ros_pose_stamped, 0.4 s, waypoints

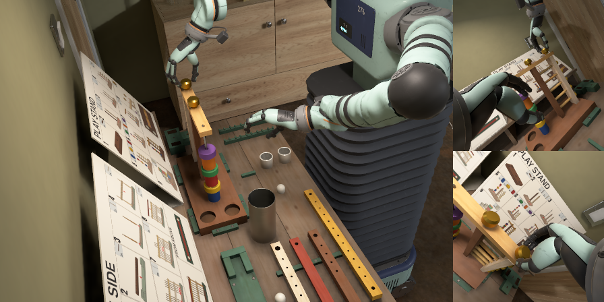R 546 -50 308, -2 0 -100, 100 5 -2, 29, tips 12 19 104, 18 60 105, 3 62 105. L 410 130 220, 43 -44 -79, -80 22 -55, 46, tips 13 -10 104, 18 -69 105, 3 -69 105. Base. Camera 691 941 882, -18 -75 -64, -95 30 -9
right_pose: {position: {x: 0.5460, y: -0.0495, z: 0.3080}, orientation: {x: -0.689, y: -0.725, z: 0.006, w: 0.005}}
right_gripper: {position: 0.0293}
right_thumb: {thumb_x: 0.0124, thumb_y: 0.0188, thumb_z: 0.1042}
right_index: {index_x: 0.0177, index_y: 0.0599, index_z: 0.1050}
right_middle: {middle_x: 0.0030, middle_y: 0.0615, middle_z: 0.1051}
left_pose: {position: {x: 0.4099, y: 0.1299, z: 0.2203}, orientation: {x: -0.539, y: 0.778, z: -0.318, w: 0.053}}
left_gripper: {position: 0.0462}
left_thumb: {thumb_x: 0.0125, thumb_y: -0.0100, thumb_z: 0.1041}
left_index: {index_x: 0.0176, index_y: -0.0687, index_z: 0.1053}
left_middle: {middle_x: 0.0032, middle_y: -0.0688, middle_z: 0.1051}
base: {forward: 0.0000, left: 0.0000, turn_left: 0.000}

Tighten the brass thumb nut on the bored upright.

right_pose: {position: {x: 0.5472, y: -0.0520, z: 0.3084}, orientation: {x: -0.308, y: -0.952, z: 0.007, w: 0.004}}
right_gripper: {position: 0.0298}
right_thumb: {thumb_x: 0.0121, thumb_y: 0.0184, thumb_z: 0.1042}
right_index: {index_x: 0.0177, index_y: 0.0593, index_z: 0.1049}
right_middle: {middle_x: 0.0030, middle_y: 0.0608, middle_z: 0.1050}
left_pose: {position: {x: 0.4102, y: 0.1300, z: 0.2203}, orientation: {x: -0.539, y: 0.778, z: -0.318, w: 0.053}}
left_gripper: {position: 0.0465}
left_thumb: {thumb_x: 0.0126, thumb_y: -0.0097, thumb_z: 0.1041}
left_index: {index_x: 0.0176, index_y: -0.0688, index_z: 0.1053}
left_middle: {middle_x: 0.0032, middle_y: -0.0690, middle_z: 0.1051}
base: {forward: 0.0001, left: 0.0000, turn_left: 0.000}
